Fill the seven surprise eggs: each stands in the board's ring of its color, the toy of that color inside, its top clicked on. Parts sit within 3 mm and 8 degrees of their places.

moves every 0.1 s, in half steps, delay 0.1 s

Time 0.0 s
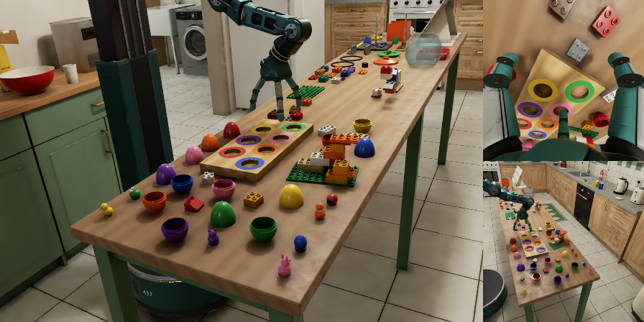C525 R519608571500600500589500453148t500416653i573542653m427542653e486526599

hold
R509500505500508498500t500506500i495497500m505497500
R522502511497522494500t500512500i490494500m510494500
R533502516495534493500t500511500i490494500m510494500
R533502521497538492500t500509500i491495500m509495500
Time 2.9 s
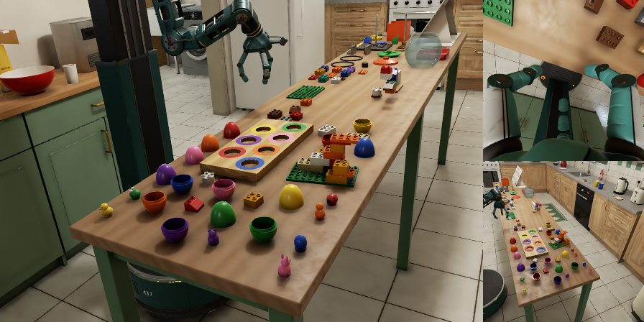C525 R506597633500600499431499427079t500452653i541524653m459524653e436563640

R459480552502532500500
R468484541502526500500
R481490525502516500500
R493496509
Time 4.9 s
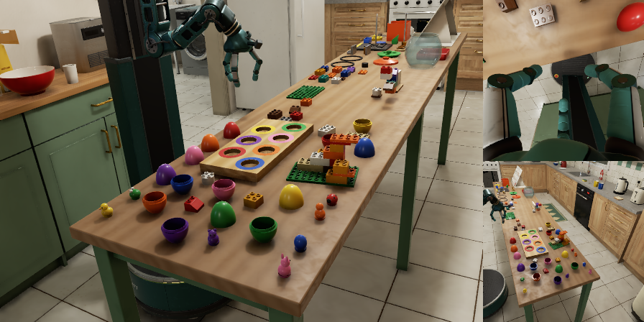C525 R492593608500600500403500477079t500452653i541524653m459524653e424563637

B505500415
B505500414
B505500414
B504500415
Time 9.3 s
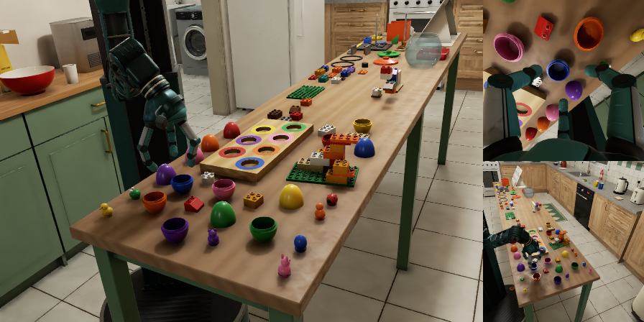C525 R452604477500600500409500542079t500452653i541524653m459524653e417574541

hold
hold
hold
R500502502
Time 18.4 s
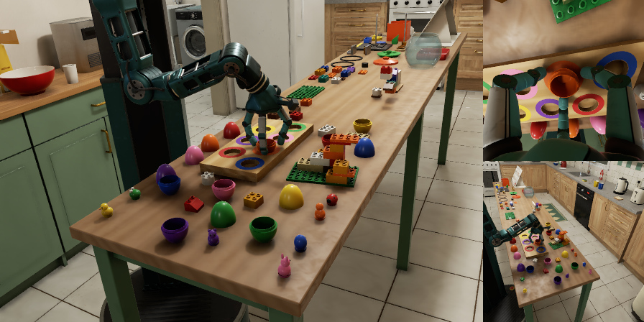C525 R508615518500600500406500466064t500460652i535520653m465520652e431573532

R510458460500512500500t500503499i496498499m504498499
R519464435500520502500t500501500i499499500m501500500
R525476409500528502500t500503500i497498500m503498500
R530488397500532500500i496497499m504498499
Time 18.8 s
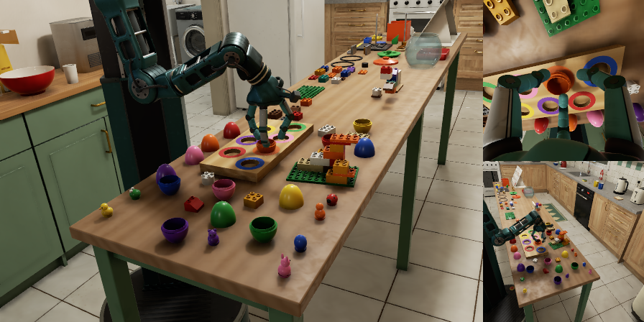C525 R510607510500600500404500473052t500466652i529517652m471517652e435572529

R531496390500534500500t500501500i499499500m501499500
R531498390500534500500t500501500i499499500m501500500
R531498392500532500500t500504499i495497499m505497499
R531500392498530498500t500502500i499499500m501500500
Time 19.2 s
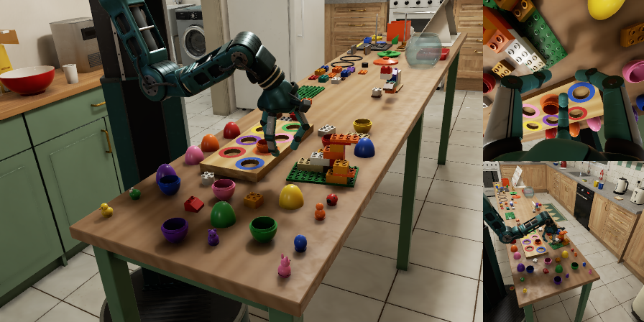C525 R517606485500600501400500500045t500469652i526515652m473516652e447567517

R531502390498530498500t500502500i498499500m502499500
R529504391498528500500t500499501i501501501m499501501
R529506393498526500500
R530510397498524498500
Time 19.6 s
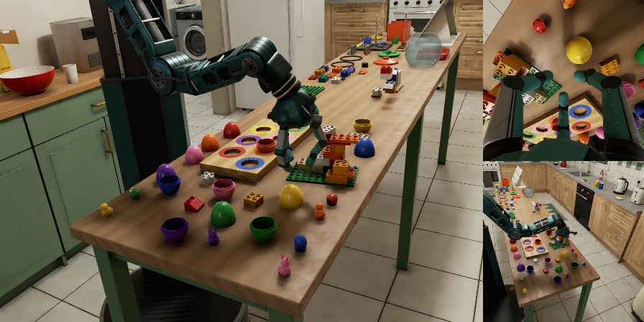C525 R523607463499600501402499520041t500471652i525514652m475514652e457558505

R527512407498520498500
R523512420498514498500
R517510439498510500500
R512506458498508500500
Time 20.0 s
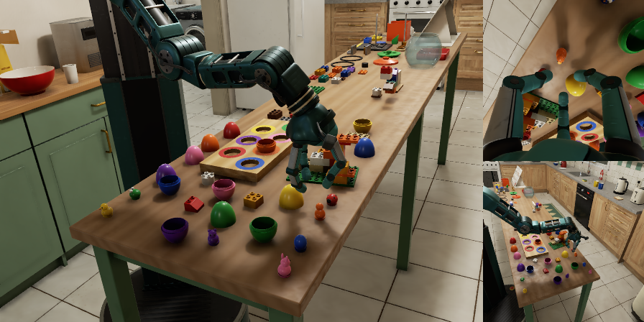C525 R528609444500600501406500533042t500471653i525514652m475515652e464546493

R507502479
hold
R500500500500500498500
hold
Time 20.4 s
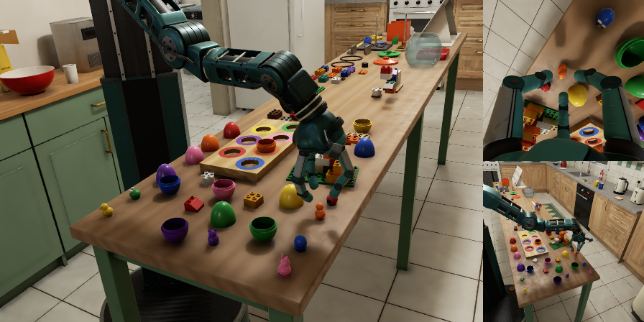C525 R530609440500600500407500536042t500471653i525514652m475515652e466543491

hold
R502514502t500503500i498499500m502499500
R505530503t500506500i496498500m504498500
R505534503i496497500
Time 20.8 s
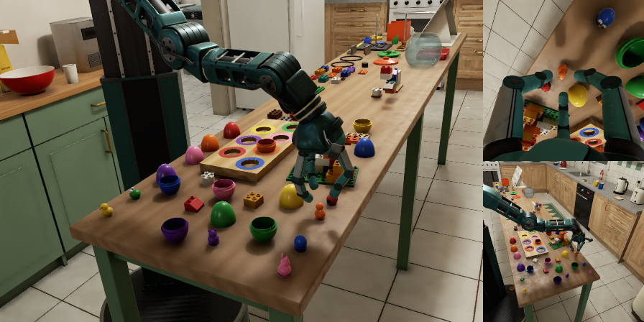C525 R530611440500600500407500536040t500472653i524514652m475514652e466542491

R502530502t500506500i496497500m504498500
R500522502t500506500i496497500m504498500
R500516502t500506500i496497500m504498500
Rt500506500i496497500m504498500
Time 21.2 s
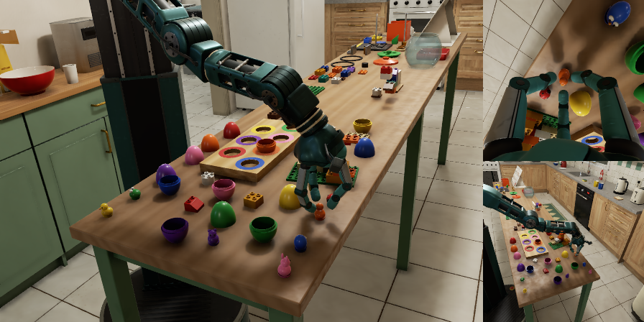C525 R530617441500600500407500536027t500480653i519511653m480512652e468540490

Rt500506500i495497500m504498500
Rt500506500i495497500m504498500
Rt500506500i495497500m504498500
Rt500506500i495497500m504497500
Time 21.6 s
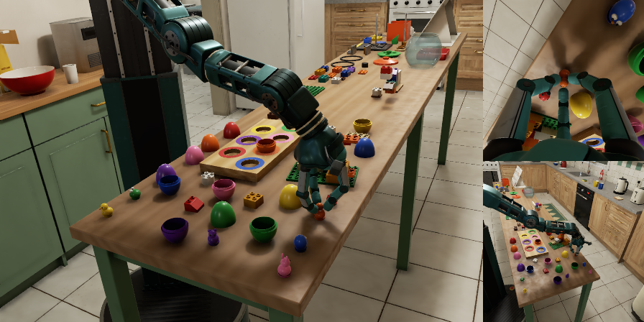C525 R531618441500600500407500536015t500487653i514508653m484509652e468540490

Rt500506500i495497500m504497500
Rt500503498i496498498m504498498
R498502500t500503497i495497496m505497496
hold
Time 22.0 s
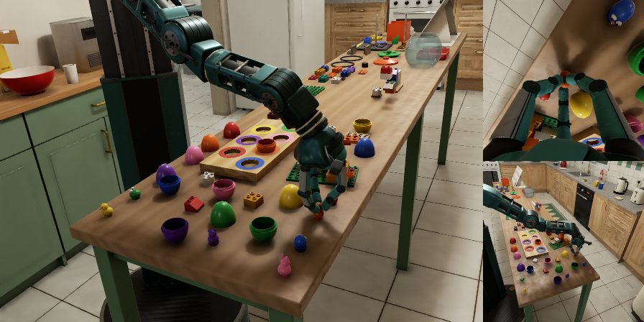C525 R531618441500600500407500536011t500490654i512507654m485509654e468540490

R500498500i496498497m504498497
R501482506i496498498m504498498
R498464516500498500500
R494450539500492500500
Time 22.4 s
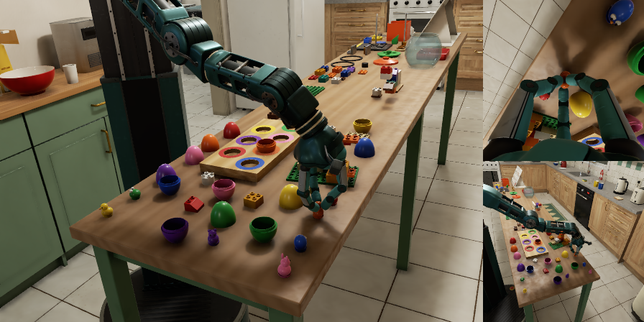C525 R530616441500600500407500536011t500490652i512507652m485509652e466544492

R489444560500488500500
R483448581500484500500
R480452596500480502500
R477462606500476502500
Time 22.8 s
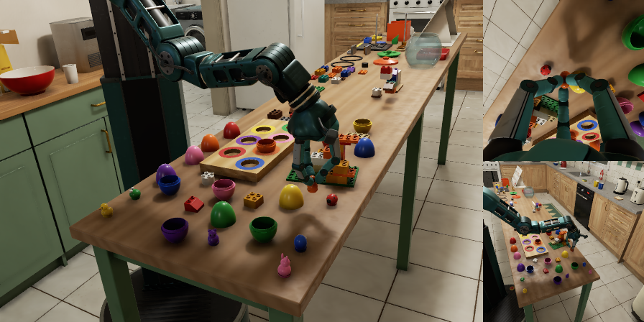C525 R528606452501600500404501529011t500490652i512507652m485509652e461553500

R475472609502474502500
R472486611502472502500
R470494611502470500500
R466500612502468500500
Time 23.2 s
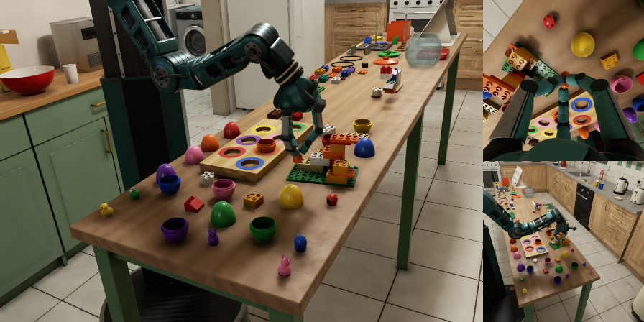C525 R522600477500600499400500508011t500490652i512507652m485509652e451564515

R465500610502468502500
R463500608502466502500
R463502606500466500500
R463502596500470500500
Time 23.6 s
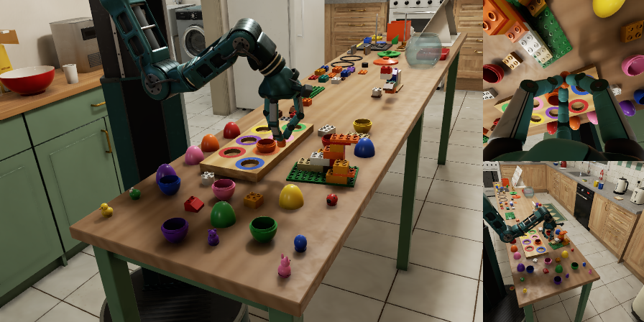C525 R515599500500600500401500485011t500490652i512507652m485509652e442570525

R468500583502474502500
R475500562502480502500t500502499i495499498
R482502545502486500500i495499498
R490500526502492500500i495499498m505498498
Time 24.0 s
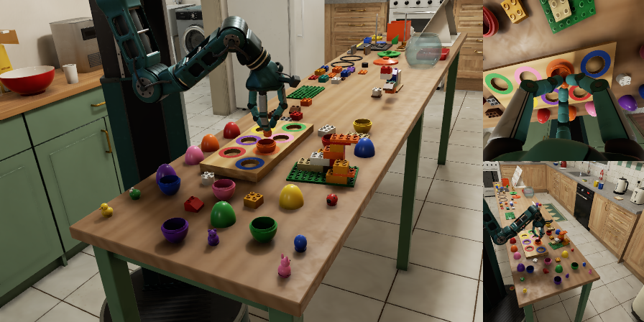C525 R508600516500600499405500468011t500490652i512507652m485509652e436572531

Ri495499498
R500500500i495499498
Ri495499498
R502502498i495499498
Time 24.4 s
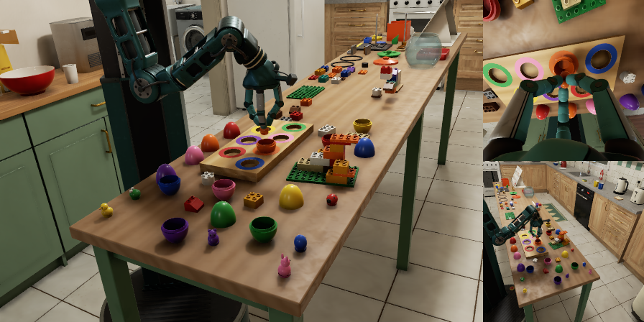C525 R507600518500600500406500466011t500490652i512507652m485509652e435572531

R502518500i495499498
R502536500i495499498
R502546500i495499498
R500546498i495499498
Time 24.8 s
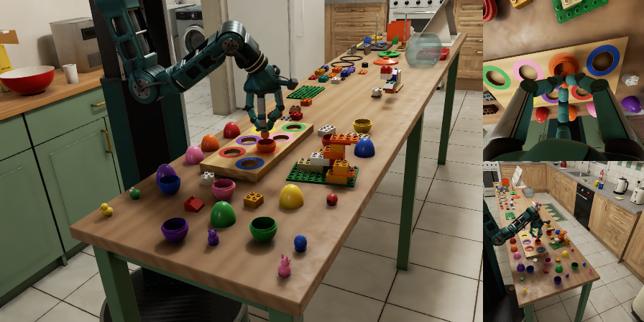C525 R508605518500600500406500466011t500490652i512507652m485509652e433573532

R500534500i495499498
R500520500i495499498
R500510500i495499498
Ri495499498
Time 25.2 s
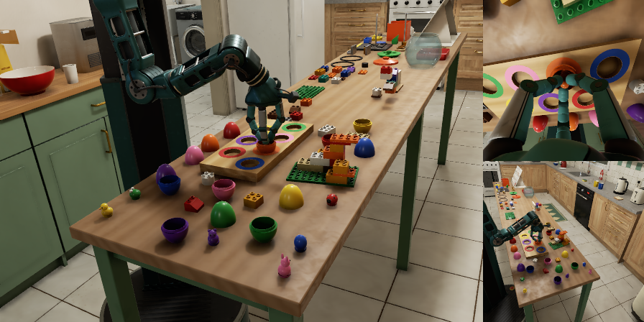C525 R508611518500600500406500466011t500490652i512507652m485509652e432573532

Ri495499498
Ri495499498
Ri496499499m504498499
Rt500501500i499500500m501499500
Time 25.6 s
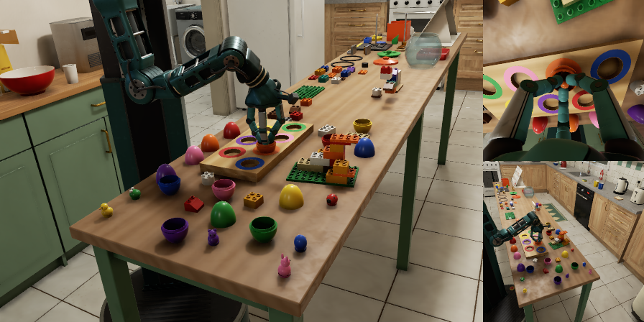C525 R508611518500600500406501466011t500490652i512507652m485509652e431573532

Rt500499500i501500500m499500500
hold
Rt500498500i502501500m498501500
Ri501501500m499501500
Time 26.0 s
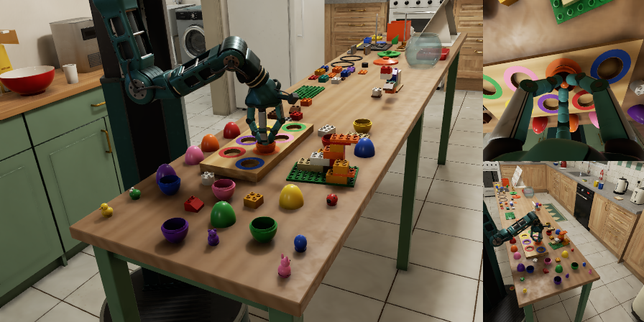C525 R508611518500600500406500466013t500489652i513507652m484509652e431573532

R500498500t500499500
R500480500
R500462500i502501500
R500468500t500497500i501500500
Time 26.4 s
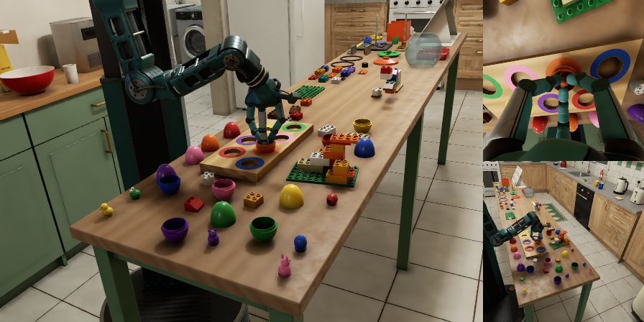C525 R508609518501600500406501466015t500488652i513508652m484509652e432573532

R500486500m501499500
Rm502499500
Rm503498500
R502502498t500497500i502501500m499500500
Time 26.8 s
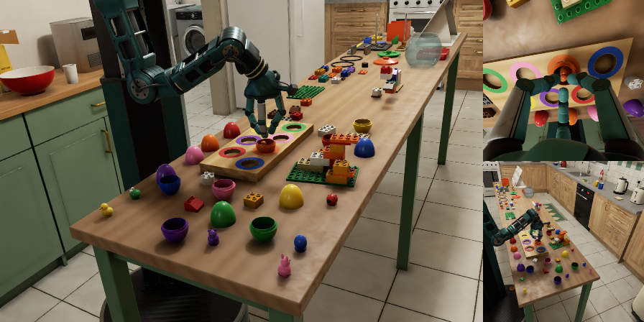C525 R508606518500600500406500466017t500485653i514508652m484509652e433573532

R505508491t500491500i507504500m494504500
R508514485t500489500i509505500m491505500
R506518485t500491500
R503516490i505503500
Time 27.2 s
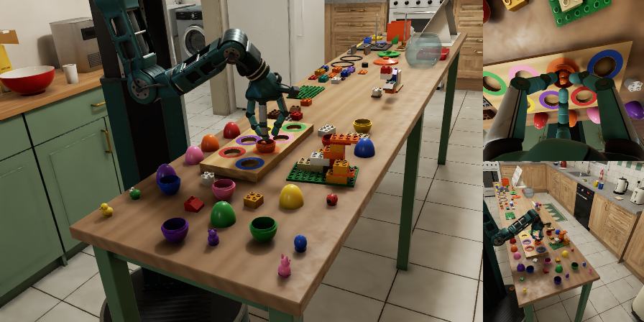C525 R509608516500600500406500466032t500475653i520512652m479512652e434572531

R501514496
R500512500
R498510502
R500506500
